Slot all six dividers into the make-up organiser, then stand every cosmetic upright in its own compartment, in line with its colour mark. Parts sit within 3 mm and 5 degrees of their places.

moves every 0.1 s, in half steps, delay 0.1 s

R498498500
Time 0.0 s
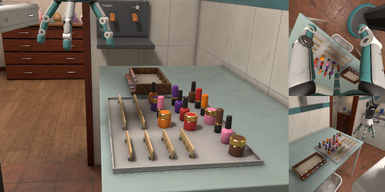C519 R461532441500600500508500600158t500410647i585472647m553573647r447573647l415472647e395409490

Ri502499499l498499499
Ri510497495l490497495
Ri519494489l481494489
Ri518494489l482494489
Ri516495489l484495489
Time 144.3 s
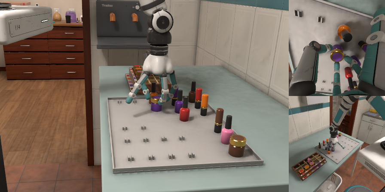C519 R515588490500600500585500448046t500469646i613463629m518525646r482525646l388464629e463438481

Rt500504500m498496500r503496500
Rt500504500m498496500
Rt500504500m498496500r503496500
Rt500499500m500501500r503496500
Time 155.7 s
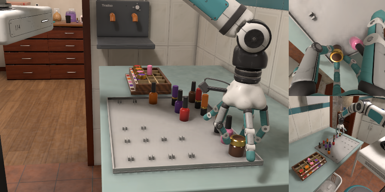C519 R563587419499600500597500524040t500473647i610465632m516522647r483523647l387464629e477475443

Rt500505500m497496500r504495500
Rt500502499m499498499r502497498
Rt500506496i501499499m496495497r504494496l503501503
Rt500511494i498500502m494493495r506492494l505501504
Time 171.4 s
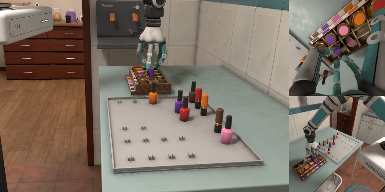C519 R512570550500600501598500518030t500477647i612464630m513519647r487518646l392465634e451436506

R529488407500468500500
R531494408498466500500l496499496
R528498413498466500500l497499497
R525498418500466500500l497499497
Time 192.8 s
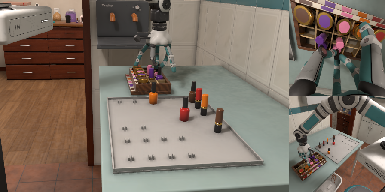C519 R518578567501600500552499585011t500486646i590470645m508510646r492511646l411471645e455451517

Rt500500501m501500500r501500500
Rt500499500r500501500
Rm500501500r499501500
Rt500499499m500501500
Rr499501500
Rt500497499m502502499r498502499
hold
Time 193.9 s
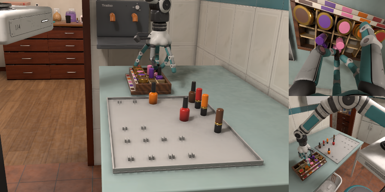C519 R518578567501600500552499585019t500482646i593470644m510514646r490514646l408470644e455452517

R499462494500502500500i510497493l488496491
R503440487i509497493l491497492
R514438466500508500500l494498495
R529456433500520500500
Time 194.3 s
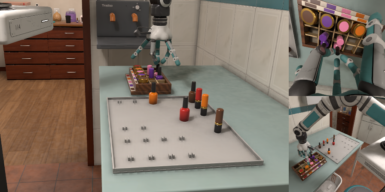C519 R519571566501600500553499585021t500481647i608465634m511514646r489515647l391465633e454447515

R539476408500530500500i504499496m500501501l498499498
R544486401500534500500
R544490403500536500500i503499497
R541494408500536500500i504499496l497499497
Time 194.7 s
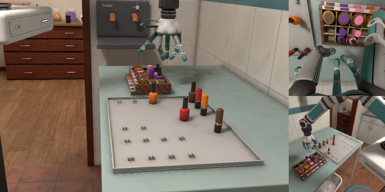C519 R527564549501600500569499573021t500481647i610464632m511515647r489515647l389464631e456441505

R540496410500536500500
R540498410500536500500
R540500410498538500500l498499498
R541502408498538500500
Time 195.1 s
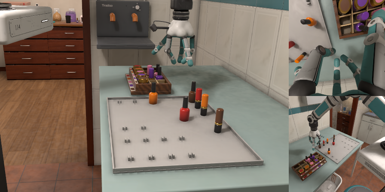C519 R537564529501600501586499551021t500481647i611464631m511515647r489515647l388464630e460441496

R543506405500536500500l499500499
R543512405500532500500
R539520414500528500500
R530528429500522500500
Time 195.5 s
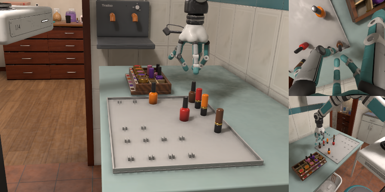C519 R546566509500600500597500526021t500481647i611464631m511515647r489515647l388464630e466444487

R519530452500514498500
R508526475l498499498
R502516491
hold
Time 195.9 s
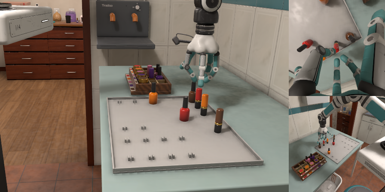C519 R551572498500600500599500515021t500481647i611464631m511515647r489515647l389464631e470449482

R497498497
hold
hold
R498502499t500497500m502502500r498503500
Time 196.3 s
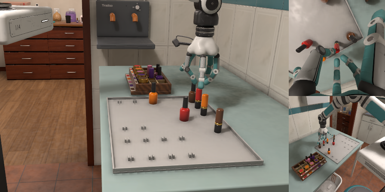C519 R551573498500600500599500515021t500481647i611464631m511515647r489515647l387463629e470450482

R498510499500502500500t500495500m503504500r497504500
R496520499
R495526497m502502500
R495526497
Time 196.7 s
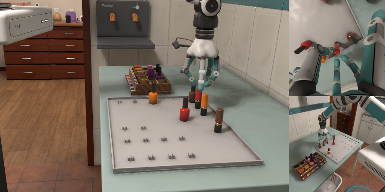C519 R551576498500600500599500514029t500477647i611464631m513518647r487518647l387463629e471451482

R497522497500500500500
R498516499
R498508499
R498502499
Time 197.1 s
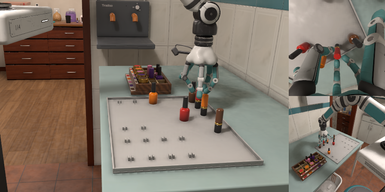C519 R551581497500600500599500514031t500476647i611464631m514519647r486519647l387463629e473455482

hold
hold
hold
Rt500504500i502499498m497497500r502497500
Rt500505500m497495500r503496500
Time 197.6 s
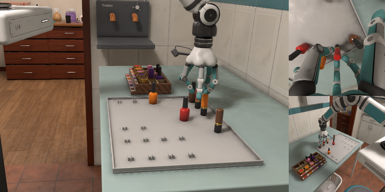C519 R551582497500600500599500514031t500477647i611464631m514519647r487519647l387463629e473455482

Rt500505500m496495500r503496500
Rt500505500m496495500r503495500
Rt500505500m496495500r503495500
Rt500501500m499499499r503495500
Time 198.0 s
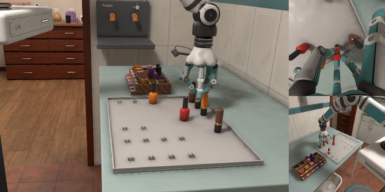C519 R551582497500600500599500514019t500482647i611464631m510514648r490514647l387463629e473455482

Rt500503498m498496497r502498498l501500500
Rt500508496i499500500m496494496r504495496l502501502
Rt500512494i496501504m494492495r505494495l506502505
Rt500509495i493502506m495494496r504495496l507502506
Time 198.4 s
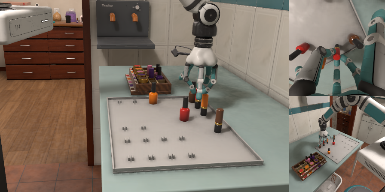C519 R551582497500600500599500514017t500483647i610464632m510513647r491513647l390464632e473455482

R498490499i494502505m495493496l506502505
R498480499i494502505l504501503
R498462500l503501502
R497440503
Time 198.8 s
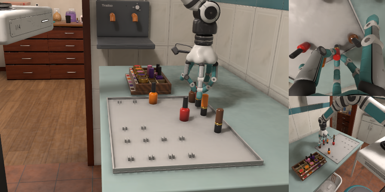C519 R551579498500600500599500514017t500484646i603467638m509513647r491513646l398467638e472454482

R490420511i498501502r504494497l502501502
R483410525l504501502
R476416543l503501502
R466434562t500509496l500501500
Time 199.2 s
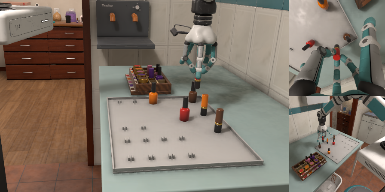C519 R549562502500600500599500514017t500484646i599468641m509513647r491513647l403468642e467444483

R459458578m495492496r504493496l496499497
R455480587t500509495
R452492590
R452496588t500510495r505493496
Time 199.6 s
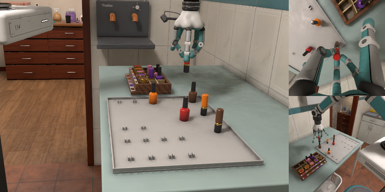C519 R540555520500600500599500514016t500484647i598468641m509513647r490513647l405469643e460437490

R452498588t500510495m495492495
R454498590
R454496591m495491495
R452498590t500511494r505493495
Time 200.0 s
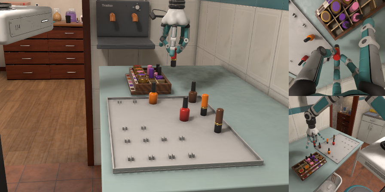C519 R530555540500600499599500514016t500484647i598468641m509513647r491513647l405469643e455436499

R452498588
R452498588r505492495
R452498590
R452498590
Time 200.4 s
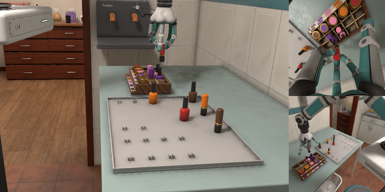C519 R520555560500600499599500514016t500484647i598468641m509513647r491513646l405469643e451437508

R454498590
R454498590
R456500581
R461500569
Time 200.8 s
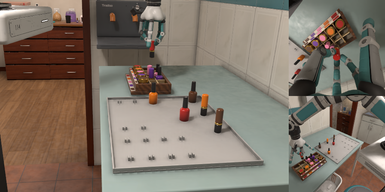C519 R511555580500600499599500514016t500484647i598468641m509513647r491513646l405469643e447441517

R471504550
R483506531
R491506513
hold
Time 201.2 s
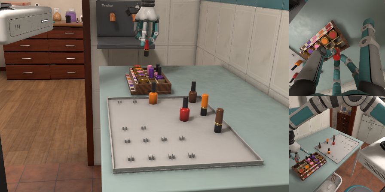C519 R506557590500600499599500514016t500484647i598468641m509513647r491513646l405469643e445445523

hold
hold
R498504499
R498514499502500501500
R498528500
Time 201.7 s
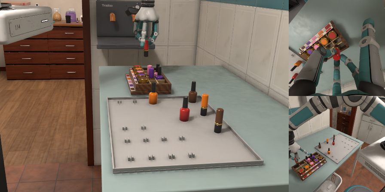C519 R505557590500600500599500514016t500484647i598468641m509513647r491513646l405469643e445446524

R500540498504498501500
R500548498504498501500
R498550499
R498550499
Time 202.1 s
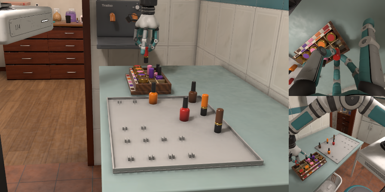C519 R506566591499600502599501515016t500484647i598468641m509513647r491513646l405469643e447450525

R497546497
R498538499
R498530499
R498520499
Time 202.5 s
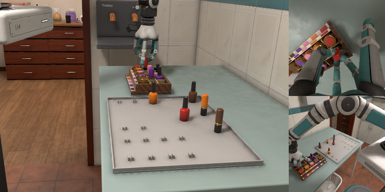C519 R506576591498600502599501515016t500484647i598468641m509513647r491513646l405469643e449456527

R498510499
hold
R497500497
hold
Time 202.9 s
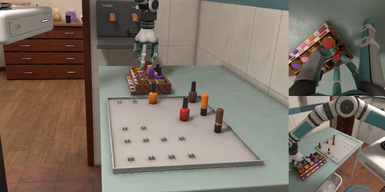C519 R506579591499600503599501515016t500484647i598468641m509513647r491513646l405469643e449458528

Rm495491494r505493496
hold
R497496497
R497492497
R497492497499500496500
R500494498499500494500
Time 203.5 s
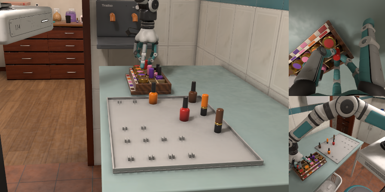C519 R506579591499600503599501515016t500484647i598468641m509513647r491513646l405469643e449458527

R498500499
R497504497500500498500
R497504497
hold
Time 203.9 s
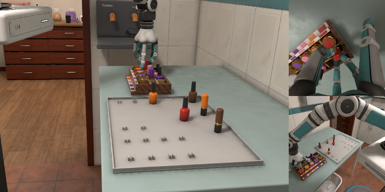C519 R506579590501600502599498515016t500484646i598468641m509513647r491513646l405469643e449457528

hold
Rt500506497i501500499m497495498r502496498l498499499
Rt500499500i501500500m500499500r500499500l499500500
Rm500501500r500501500
Rm500501500r499501500
Rt500500499m501501500
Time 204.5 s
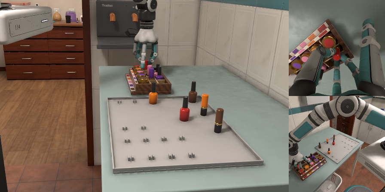C519 R506579591502600502599498515018t500482647i597469642m510513647r490514647l405469643e449457528

Rt500499500m501501500r499501500l498499499
Rt500495500i503499498m504504499r497504500l495498496
Rt500494500i508497494m504505499r497504500l490496493
Rt500496500i510496492m503504500l486495490
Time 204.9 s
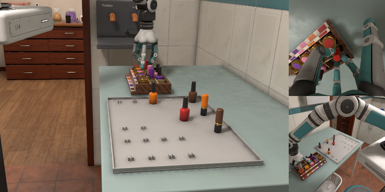C519 R506580590501600502599498515022t500481647i599468641m511515647r489515647l405469643e449457528

Ri508497493l487496490
R500490498i507498494r499501500l492497493
R498480499i505498495l496499496
R499460496l497499497
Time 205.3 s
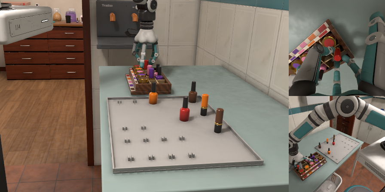C519 R506579590501600502599498515031t500476647i609465633m514519647r487519647l391464633e449457528

R502438489l496499496
R512434464l497499498
R526452430
R539474406498500500500i501500500l497499497
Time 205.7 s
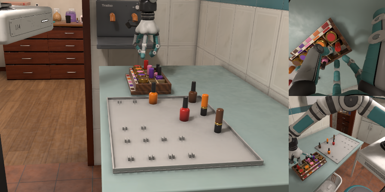C519 R508567585502600502599498515031t500476647i612463629m514519647r486519647l390464631e448447521

R543488399
R543496397
R543498397
R543496397
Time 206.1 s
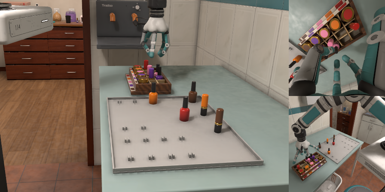C519 R517565566501600501599499515031t500476647i613463629m514519647r486519647l387463629e451442513

R540498395
R543498397499500502500
R543498397
R543498397
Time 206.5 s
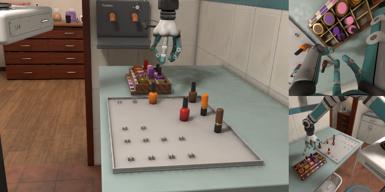C519 R526565544500600501599499515031t500476647i613463629m514519647r486519647l387463629e456440503

R541498397
R543498397
R543498397
R543498397
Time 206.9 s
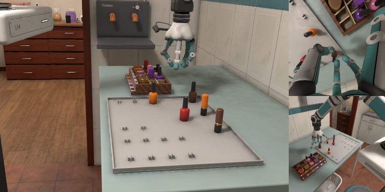C519 R536565522500600501599500515031t500476647i613463629m514519647r486519647l387463629e461439493

R541500397
R541504397
R541508399
R537516409
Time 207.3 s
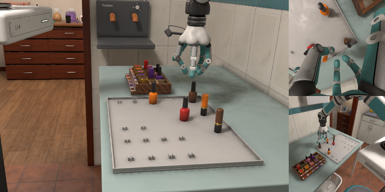C519 R546566499500600501599500515031t500476647i613463629m514519647r486519647l387463629e465442482

R531522424498500500500
R520526448
R509524471
R502516489
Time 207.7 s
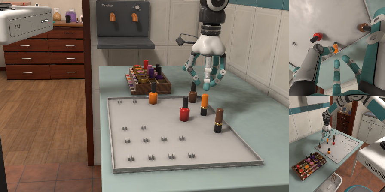C519 R553571483499600500599501515031t500476647i613463629m514519647r486519647l387463629e471449475

hold
hold
hold
R498506499
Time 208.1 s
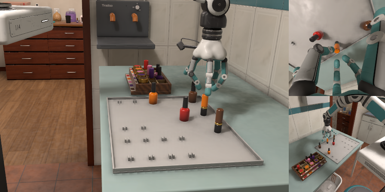C519 R554573482499600500599501515031t500476647i613463629m514519647r486519647l387463629e472450474

R498518499500502498500
R498530499
R498536499
R498528499
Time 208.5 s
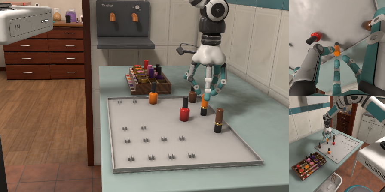C519 R554578482500600500599500514031t500476647i613463629m514519647r486519647l387463629e473452474

R497516497
R497506497
R498500499
hold
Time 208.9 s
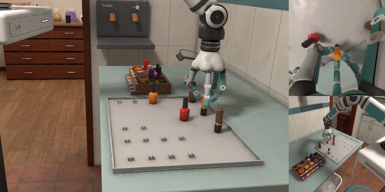C519 R553582482500600500599500514031t500476647i613463629m514519647r486519647l387463629e474455475

hold
Rt500502500m499498500r501498500
Rt500505500m497496500r503496500
Rt500505500r503496500
Rt500505500m496496500r503496500
Rt500505500m496496500r503496500
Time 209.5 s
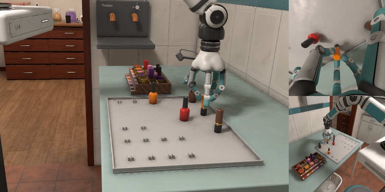C519 R554582482500600500599500514022t500482647i613463629m511515647r489515647l387463629e474455475

Rt500505500m497495500r503496500
Rt500501499m499498499r501499499
Rt500505497i499501501m497496497r503496497l502501502
Rt500509494i496502504m495493495r505493495l506502505
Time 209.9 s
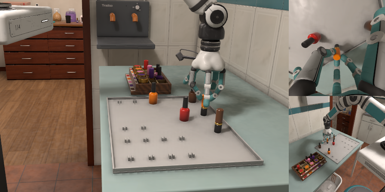C519 R554582482500600500599500514018t500483647i613463629m510514648r490514647l387463629e474455475

Rt500512493i494502505m494492494r506492494
R498496499t500511494i494502505r506492495l506502505
R498486499i494502505l506502505
R498472499i494502505r505493496l506502505
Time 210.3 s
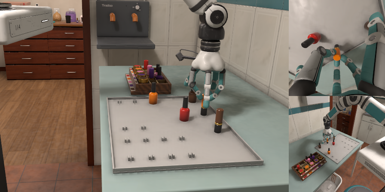C519 R553582482500600500599500514016t500484646i607466635m510513646r491513646l394465635e474455475

R497450503i494502505l506502504
R490432511i494502504l506502504
R482420529i497501502l506502504
R473420550i498500501l507502504
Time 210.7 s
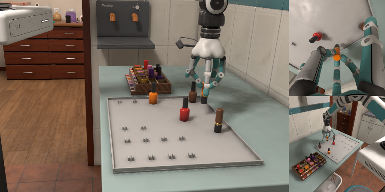C519 R553570484501600500599499514016t500484646i600468640m510514646r491513646l401468640e471448475

R465434566i497501502
R459450578
R457466585i497501502l504501502
R455478587
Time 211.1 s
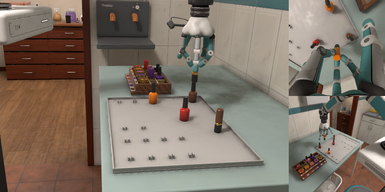C519 R545557499501600500599499514016t500484646i597469642m510514646r491513646l407470643e463438481

R453486588
R454490590l502501501
R454496590
R452498590
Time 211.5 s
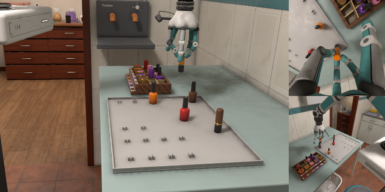C519 R536555519500600499599500514016t500484646i596469643m510514646r491513646l410471645e457434489

R452496592
R454496591
R454498590
R454498590
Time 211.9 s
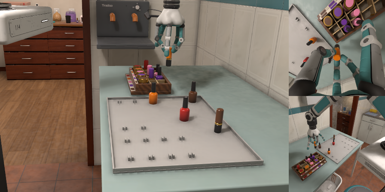C519 R526555540500600499599500514016t500484646i596469643m510514646r491513646l410471645e452433499

R454498590
R452498590
R452498590
R455498587
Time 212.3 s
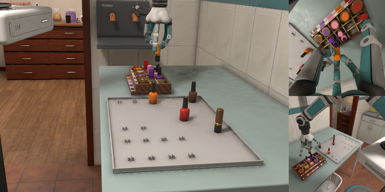C519 R516555560500600499599500514016t500484646i596469643m510514646r491513646l410471645e448435508

R461502575
R468504561
R477506539
R486506520
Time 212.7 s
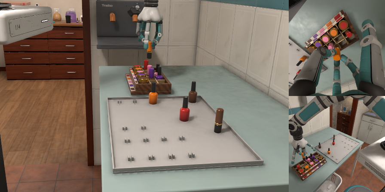C519 R508556576500600499599500514016t500484646i596469643m510514646r491513646l410471645e445438516

R494502508
hold
hold
hold
R497504497
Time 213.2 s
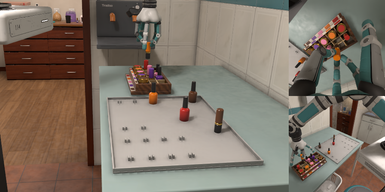C519 R507557578500600500599500514016t500484646i596469643m510514646r491513646l410471645e445439518

R498514499
R498528499
R498538499
R498548499
